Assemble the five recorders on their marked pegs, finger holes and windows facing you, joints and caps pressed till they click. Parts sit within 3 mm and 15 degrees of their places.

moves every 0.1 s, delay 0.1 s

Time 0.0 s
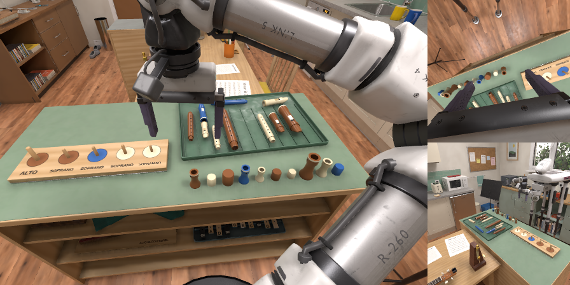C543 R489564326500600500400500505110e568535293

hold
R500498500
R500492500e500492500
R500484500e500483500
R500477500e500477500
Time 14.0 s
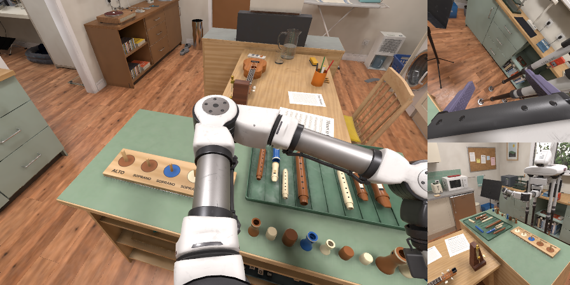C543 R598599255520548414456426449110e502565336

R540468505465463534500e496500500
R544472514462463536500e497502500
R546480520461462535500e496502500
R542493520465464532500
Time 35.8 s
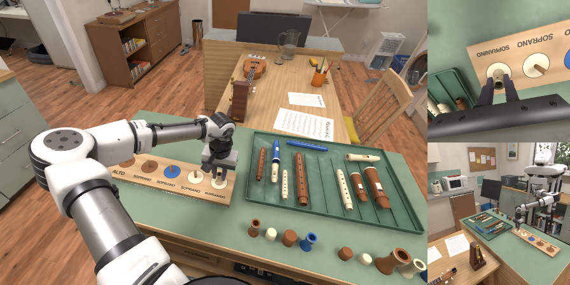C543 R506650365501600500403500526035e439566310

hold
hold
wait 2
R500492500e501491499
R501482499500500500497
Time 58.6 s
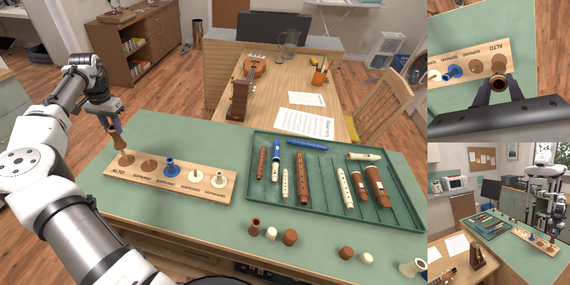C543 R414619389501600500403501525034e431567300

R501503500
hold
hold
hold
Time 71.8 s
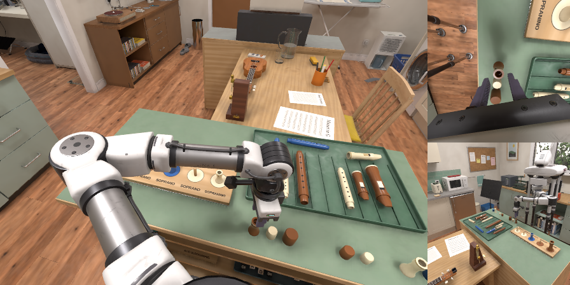C543 R533637322501600500490500600039e443572314

hold
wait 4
R500505500
R500510500
R500515500
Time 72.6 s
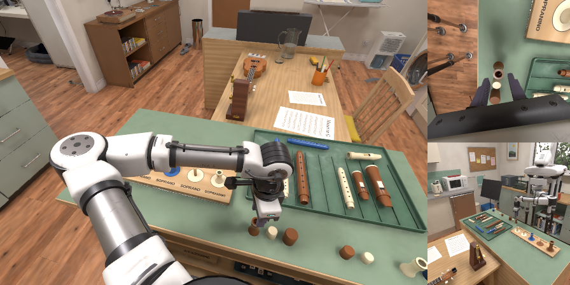C543 R533639322501600500491500600039e443573314

R500518500
R500518500
R500516500
R500512500
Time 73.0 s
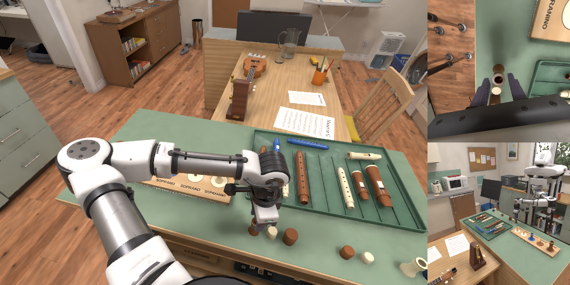C543 R533646322501600500491500600039e443577314

R500508500
R500504500
hold
hold
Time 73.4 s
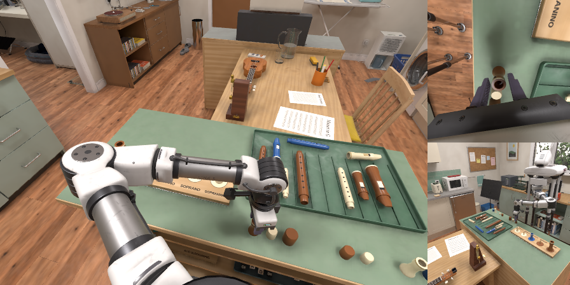C543 R533649322501600500491500600039e443578314

R500500500500500500461
hold
hold
hold
hold
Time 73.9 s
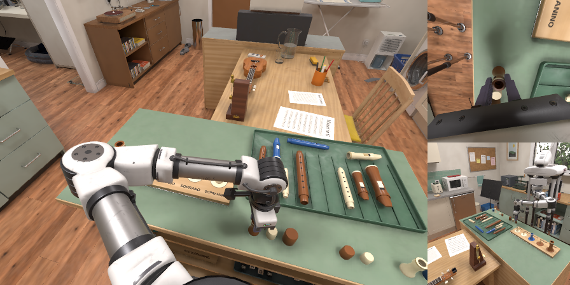C543 R533649322501600500491500600025e443578314

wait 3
R500491500
R500480500500499500500e500486499
R499469501e499480498
R496461502500497500500e495478494
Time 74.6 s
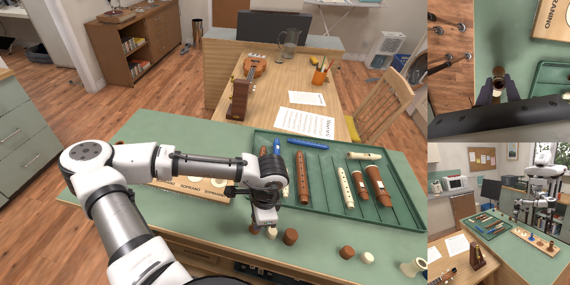C543 R533644322501600500490500599025e443574314

R487457508499495500500e489479487
R477457515499493500500e481480479
R467465522500491500500e475486472
R460475526500490500500e475491469
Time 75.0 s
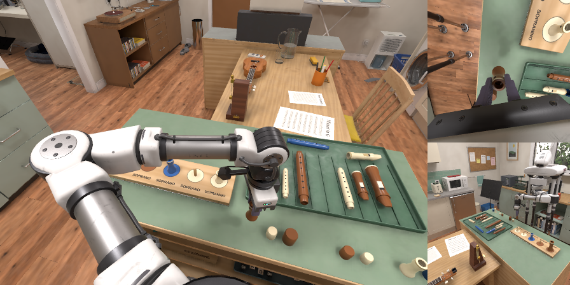C543 R526626326501600500482500598025e436566306

R457484529500489500500
R455490529500489501500
R454493530500488501500
R454495530500487500500e486499477
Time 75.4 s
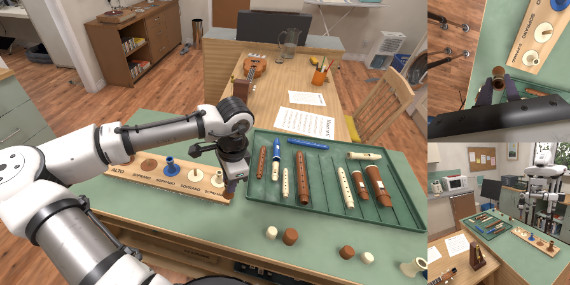C543 R505619340501600500464501593025e427565293

R455496531501487500500e489497480
R454496530501487501500
R454495530500486501500
R454495530500486500500
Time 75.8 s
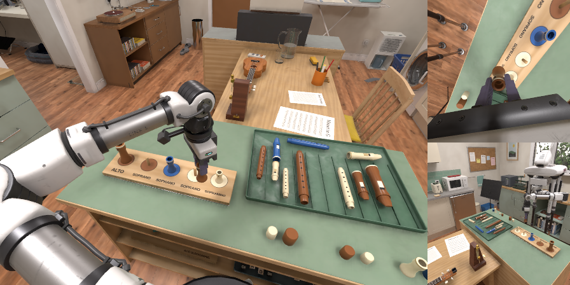C543 R487617351501600500449500586025e423565286

R455496530500487500500e497498494
R455496530501487500500e500497499
R455496531501487501500e501496501
R454497531500488501500e503500506
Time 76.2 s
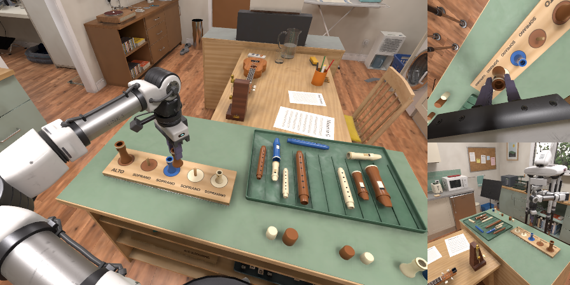C543 R468615364502600500433501574025e423565285

R454499531500489501500e504501508
R455503530501490500500e505503511
R458512529501491500500e506505513
R462521526500492501500
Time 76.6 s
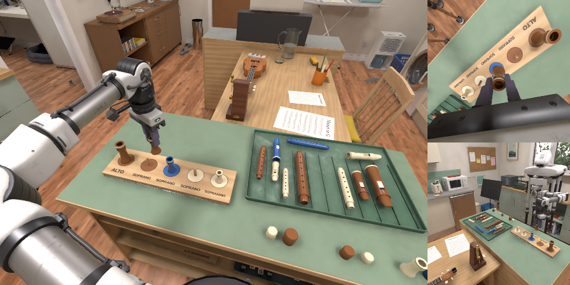C543 R448616376502600501422501562025e425566290

R475528517500494501500
R488530509501496501500
R497523503
R500514501
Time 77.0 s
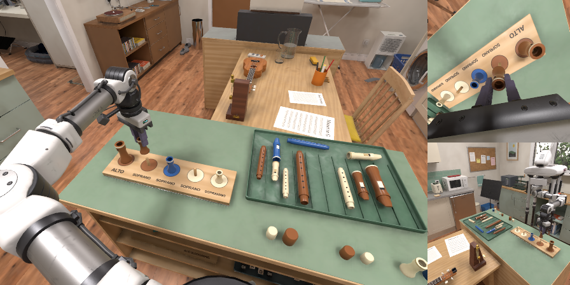C543 R438627382501600501417500555025e426572292

R501508500
hold
hold
hold
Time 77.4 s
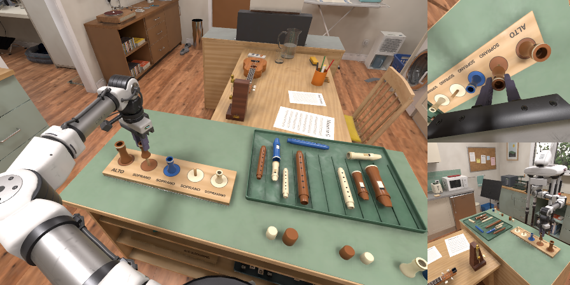C543 R438630382500600501417500556025e425573292

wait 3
R500504500
R500508499
R500510499
R500509500e500500500
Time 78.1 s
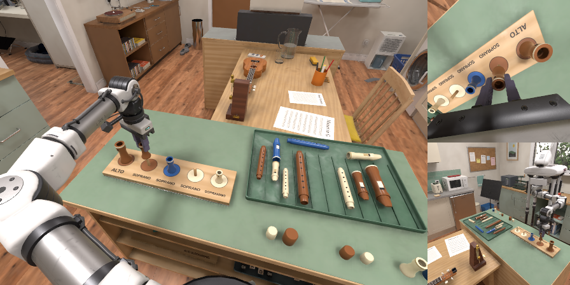C543 R438632382500600501417500556025e425575292

R500509500e500500500
R500508500
R500505500500499499500
hold
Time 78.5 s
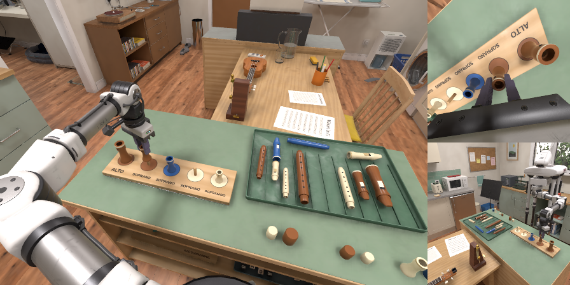C543 R438635382501600501417500555025e425575292

hold
hold
R500507500
R500515500
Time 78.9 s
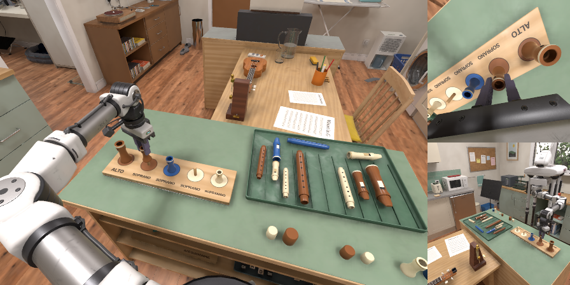C543 R438635382501600501416500555025e425576292

R500518500
R500516500
R500511500
R500506500
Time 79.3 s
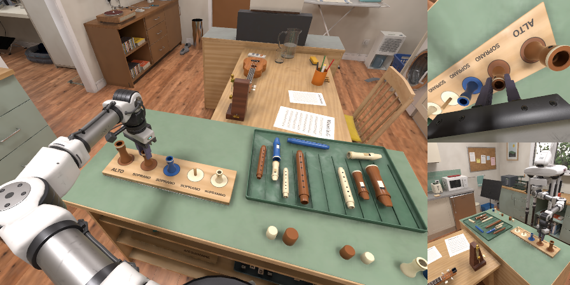C543 R438643382501600501416500555025e425579292

R500502500
hold
hold
R500501500500500500520
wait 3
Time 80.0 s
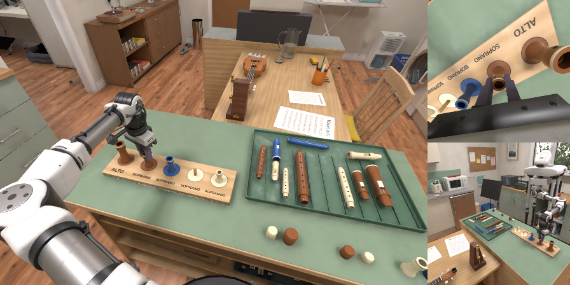C543 R438643382501600501416500555025e425580292

hold
hold
hold
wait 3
R500490500
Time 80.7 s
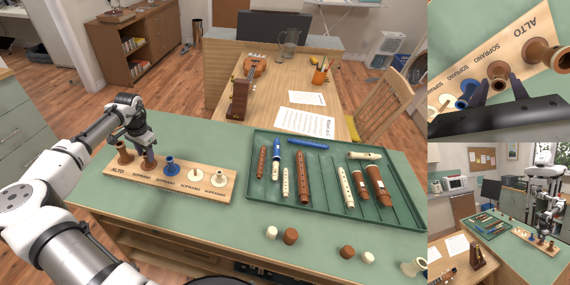C543 R438644382501600501416500555045e425580292

R502480499500500500494
R510472495
R521471490500499500500e497482494
R534476484500497500500e497481494
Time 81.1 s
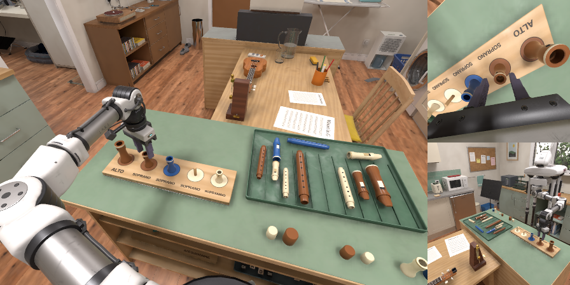C543 R441635381501600501416500555045e425574291

R544484479499496500500
R550491477499496500500
R551495477500495500500
R551498477500494499500e502496503
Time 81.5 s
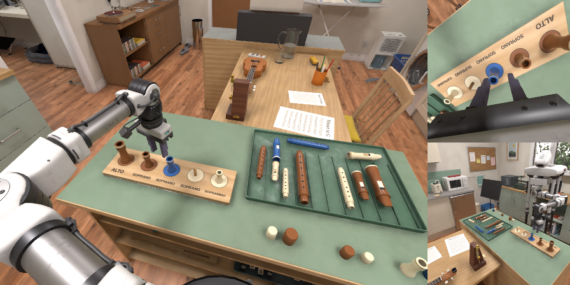C543 R460629373500600501413500550039e424571289

R551499477499494499500e503495505
R552499477499494500500e505497509
R552499476500494500500e508498513
R551500476500494499500e509498514
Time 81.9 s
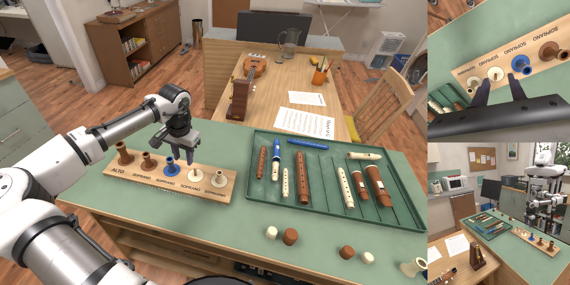C543 R482628363500600501409500542039e426570293

R551500477500493499500e512495517
R551500477499493500500
R551499477499493500500
R551499477500492499500
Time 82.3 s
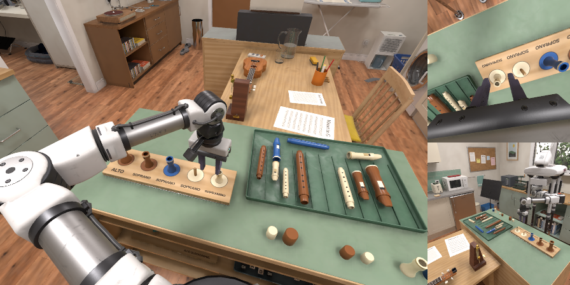C543 R504628353500600500405500533039e432568301

R551499476500492499500e523495526
R551499477500492499500e528493528
R551499477500492500500e531493529
R551500476500492500500e536497530
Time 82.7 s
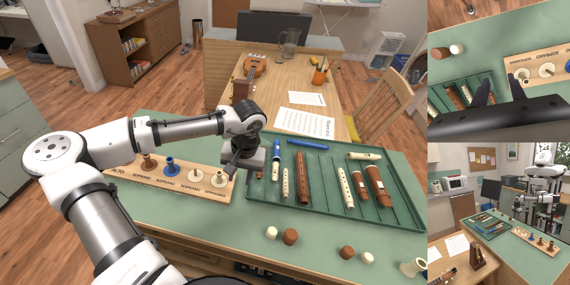C543 R529627342501600501402500520039e443566313

R551499477500492499500e539498529
R551499477499492499500e540495527
R551499477499492499500
R551500477500492500500
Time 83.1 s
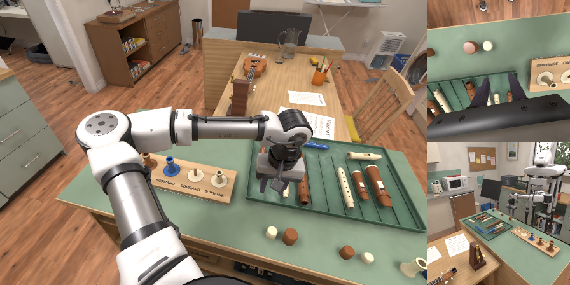C543 R549627334501600500400501510039e461564326

R551500477500492500500
R551499477500492500500e552496518
R551499476500493499500e553495514
R551499476500493499500e553498511
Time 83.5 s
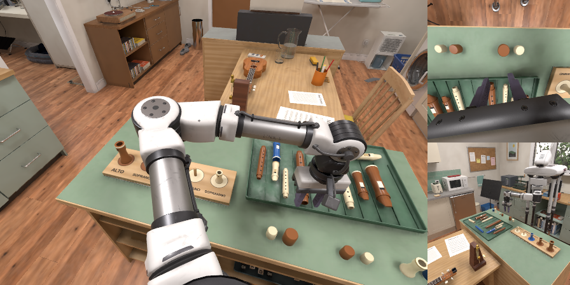C543 R571627324500600500400500498039e484562334

R551499477500493499500e555498507
R551499477500493500500e555498504
R551499477500494500500e556499500
R551500477500494500500e556500496
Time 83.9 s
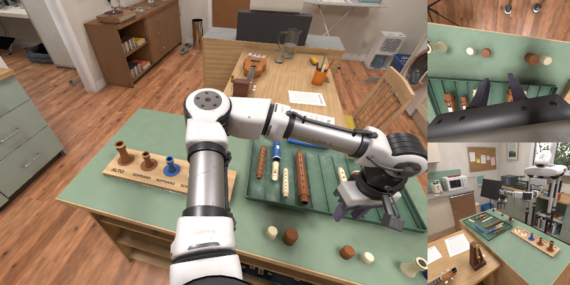C543 R593627314500600499401500487039e508562336

R551500477500494499500e555500492
R551500476500494499500
R550502476500495499500
R550506477500496500500
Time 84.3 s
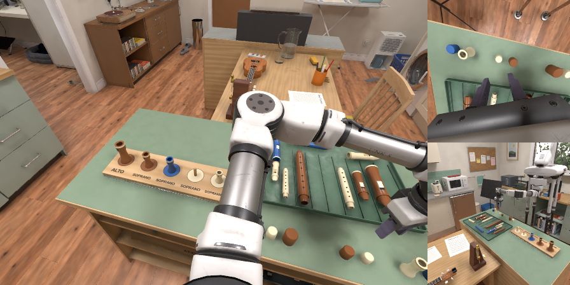C543 R615627304500600499402500479039e531563332

R548511479500496500500e547507481
R536517483500497499500e536508484
R523521489500498499500e521510490
R511519496
